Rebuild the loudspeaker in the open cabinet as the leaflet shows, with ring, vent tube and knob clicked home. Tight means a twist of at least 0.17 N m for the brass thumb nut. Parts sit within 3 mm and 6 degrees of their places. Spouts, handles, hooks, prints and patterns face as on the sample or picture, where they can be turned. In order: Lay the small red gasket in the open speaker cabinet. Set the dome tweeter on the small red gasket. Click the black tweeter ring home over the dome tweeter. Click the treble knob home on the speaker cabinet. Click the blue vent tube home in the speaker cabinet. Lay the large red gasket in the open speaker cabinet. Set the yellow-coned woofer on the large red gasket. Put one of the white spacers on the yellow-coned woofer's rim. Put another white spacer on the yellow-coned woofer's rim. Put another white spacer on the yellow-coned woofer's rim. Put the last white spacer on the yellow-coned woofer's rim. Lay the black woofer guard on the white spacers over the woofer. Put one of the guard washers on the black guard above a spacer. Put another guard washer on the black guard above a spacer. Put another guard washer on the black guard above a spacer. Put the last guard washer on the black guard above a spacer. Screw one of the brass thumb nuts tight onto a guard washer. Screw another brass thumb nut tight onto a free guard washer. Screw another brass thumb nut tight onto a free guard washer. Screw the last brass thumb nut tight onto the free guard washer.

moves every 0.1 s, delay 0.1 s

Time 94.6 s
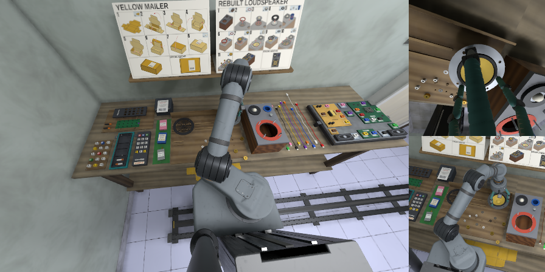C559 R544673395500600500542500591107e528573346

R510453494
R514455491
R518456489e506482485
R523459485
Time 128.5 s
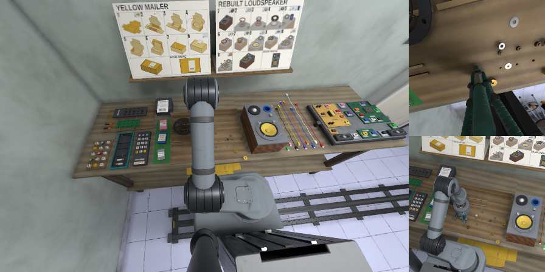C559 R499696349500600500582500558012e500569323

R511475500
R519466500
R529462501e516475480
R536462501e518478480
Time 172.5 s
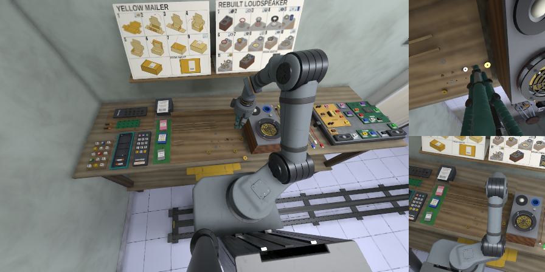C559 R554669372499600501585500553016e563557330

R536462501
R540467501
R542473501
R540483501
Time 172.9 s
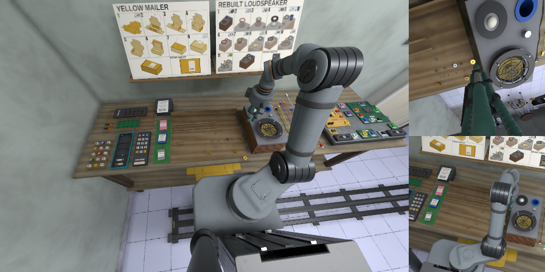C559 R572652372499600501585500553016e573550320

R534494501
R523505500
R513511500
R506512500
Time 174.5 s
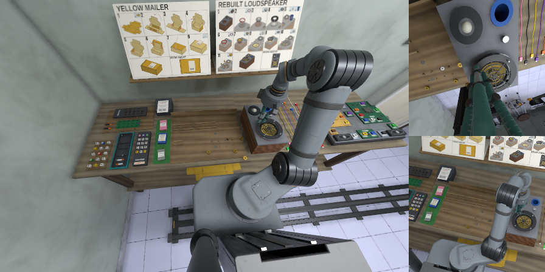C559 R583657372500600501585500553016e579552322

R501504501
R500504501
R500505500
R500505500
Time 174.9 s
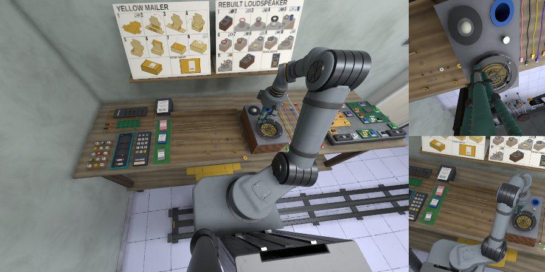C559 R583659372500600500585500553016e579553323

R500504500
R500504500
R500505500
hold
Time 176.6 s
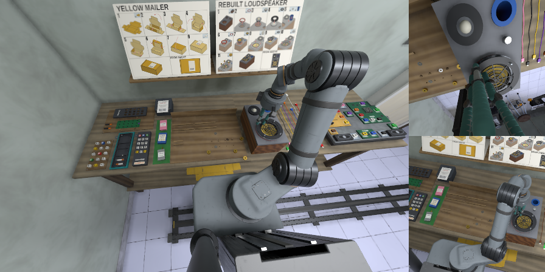C559 R583661372500600501585500553025e579554324

R498489500
R493481501
R484478501
R471484502
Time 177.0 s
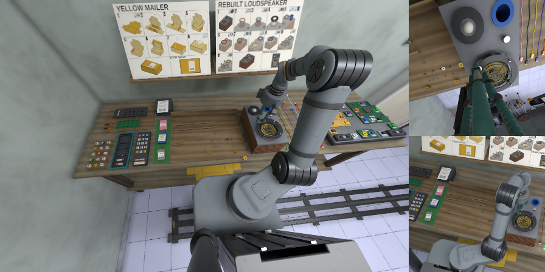C559 R580654372500600501585500553025e577551321

R459493503499499500500
R452502503499498500500
R450509503
R451515503500499500500
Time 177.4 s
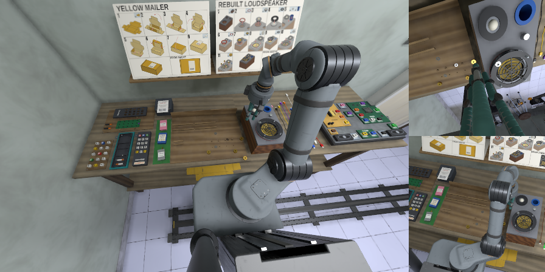C559 R561654374500600500584500554025e567550323

R452519503500499500500
R454522503500499500500
R455525503500498501500
R458528502
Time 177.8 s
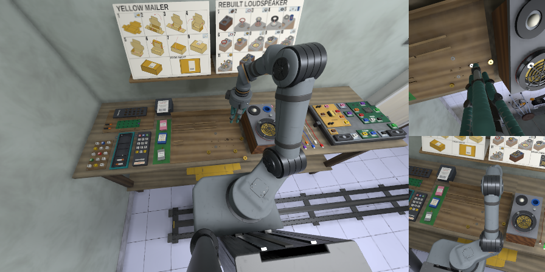C559 R540663375500600500583500556025e555554331

R460531502
R465535502500499500500
R469538502e476523517
R478536502501499501500
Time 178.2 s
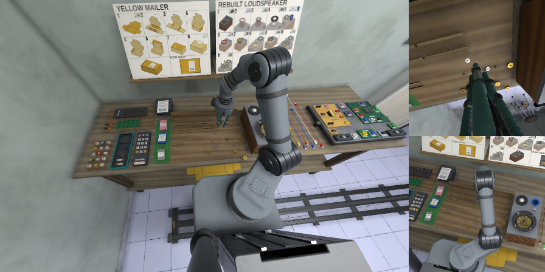C559 R526676375501600499582500557025e546559338

R488530501
R494521501
R497513501
R499506500
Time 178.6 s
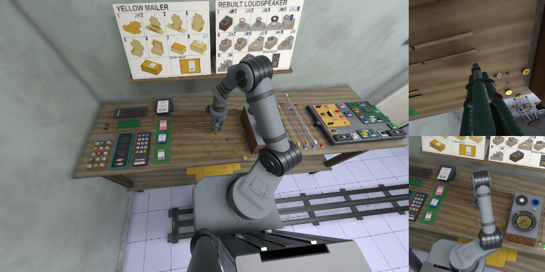C559 R521689376500600500582500558025e539569344

hold
hold
hold
hold
hold
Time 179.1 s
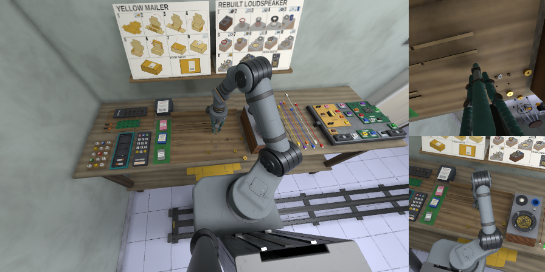C559 R521689376500600500582500557025e539569344

hold
R500506500
R500512500
R499516500
R499517501
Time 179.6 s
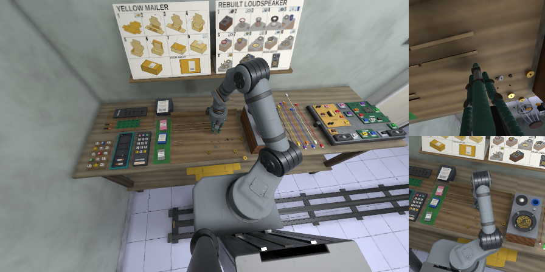C559 R521693376500600500582500557025e538572346

R499514500
R500510500
R500505500
hold
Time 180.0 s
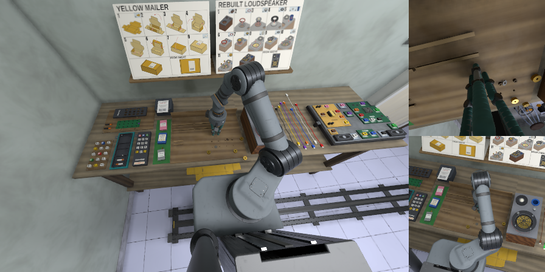C559 R520697376500600500582500558025e537575348

R500502500
hold
R500502500499500500490
R500502500499500500490
R500502500500500500486
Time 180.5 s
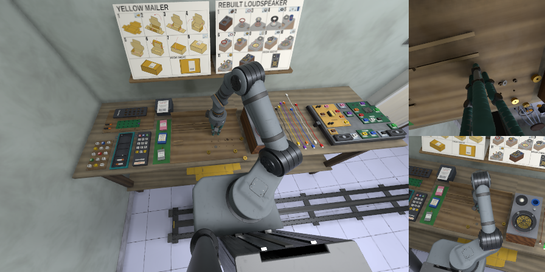C559 R520697376499600500582500558022e537575348

hold
hold
hold
hold
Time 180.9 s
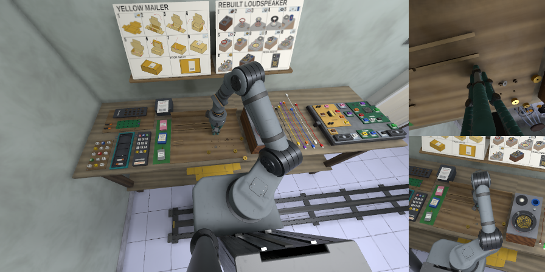C559 R520698376500600500582500558016e537575348

R501501499499500500490
hold
hold
R501495499
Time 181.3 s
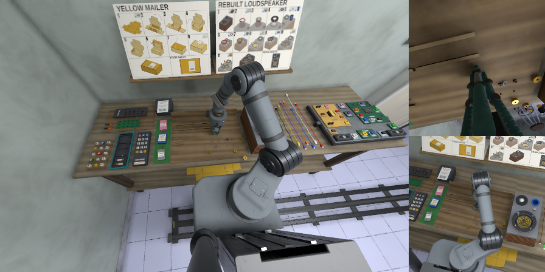C559 R520698376499600500582500558016e537575348

R503487499
R510475500
R519466500
R528462499
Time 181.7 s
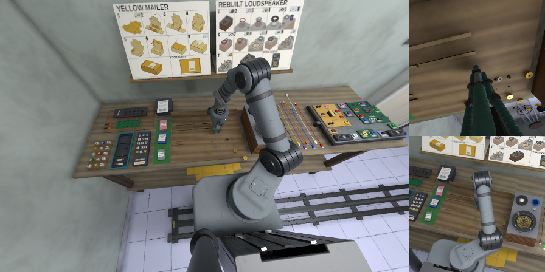C559 R525688376499600500582501558016e542568344

R535462499
R540464499
R542466499
R544468499
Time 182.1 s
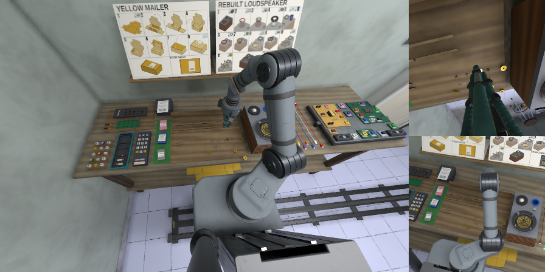C559 R541672376499600500582501558016e555557335

R546470499
R547471499
R547472499
R548474499
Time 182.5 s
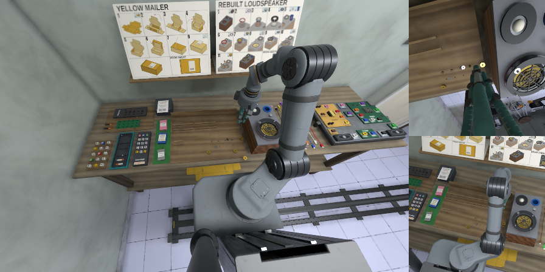C559 R558660375499600500582501558016e565553329

R548476500
R549478500
R551481499
R551485499
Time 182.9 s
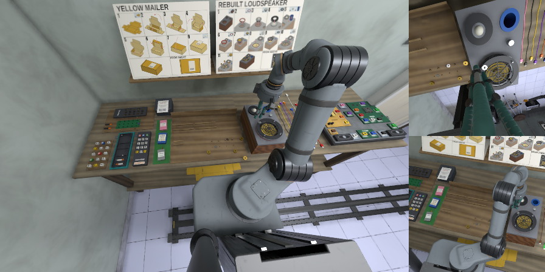C559 R582649375499600500582501558016e577550322

R551490499
R546500499
R538510500e521510503
R525516500
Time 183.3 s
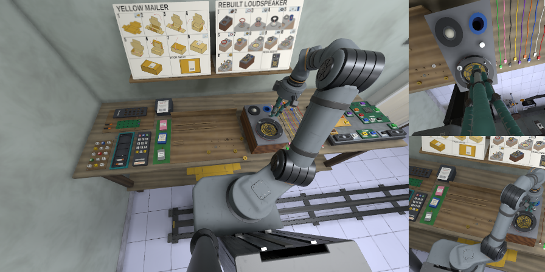C559 R602649374499600499582501558016e587553322

R512518500
R504515500
R501510500
R500508500
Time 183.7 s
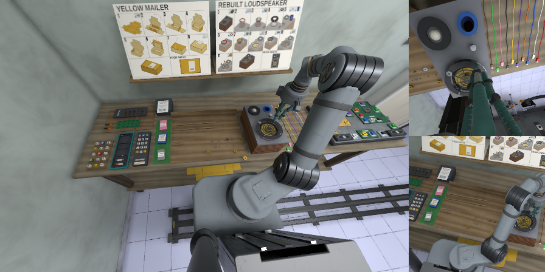C559 R606655374500600500582500558016e589556324

R500507500
hold
hold
hold
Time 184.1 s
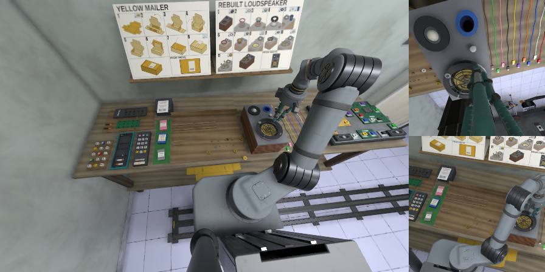C559 R606657374500600500582500558016e590556324

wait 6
R500501500
R501503501
R501505501
R501505501
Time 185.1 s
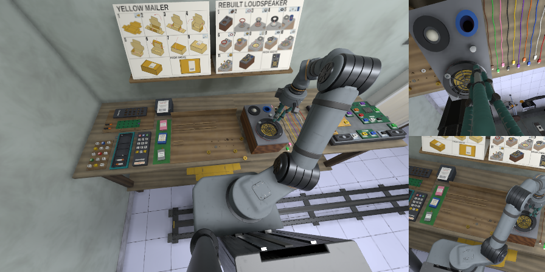C559 R606658374500600500582500558016e590557325

R500505500
R500505500
R500505500
R500505500
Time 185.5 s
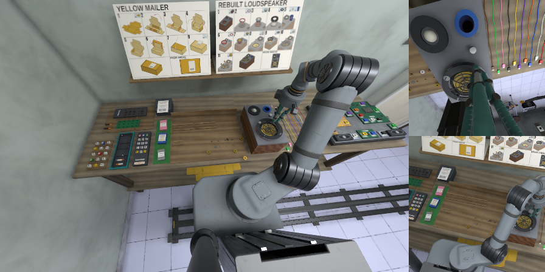C559 R606660375500600500582500558016e590558326

R500505500
R500504500
R500503500
R500500500
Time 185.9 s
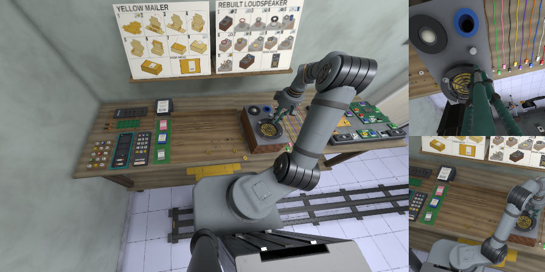C559 R606662375500600500582500558016e590558327

hold
hold
hold
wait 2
R500500500500500500510
